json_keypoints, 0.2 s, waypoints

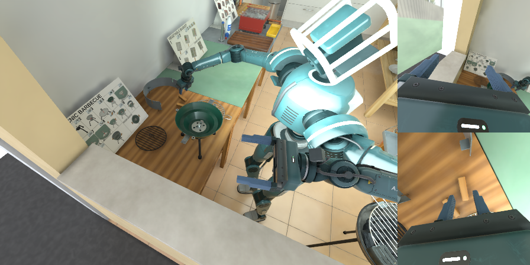R 554 -494 85, 18 -22 -96, -77 -64 0, 42. L 394 320 530, 95 -30 -7, -30 -95 1, 110. Base. Camera 525 557 941, -5 -62 -78, -100 7 0
{"right": {"points": [531.9, -467.8, 200.5, 577.5, -474.1, 85.4, 529.8, -513.8, 85.4]}, "left": {"points": [279.8, 355.6, 539.0, 374.6, 257.8, 531.1, 413.4, 381.9, 529.9]}, "base": [0.0, 0.0, 0.000]}

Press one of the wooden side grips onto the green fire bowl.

{"right": {"points": [537.9, -467.2, 169.6, 583.1, -475.3, 54.5, 534.3, -513.6, 54.7]}, "left": {"points": [279.9, 355.5, 538.7, 374.7, 257.7, 530.8, 413.5, 381.8, 529.6]}, "base": [0.2, -0.1, 0.000]}
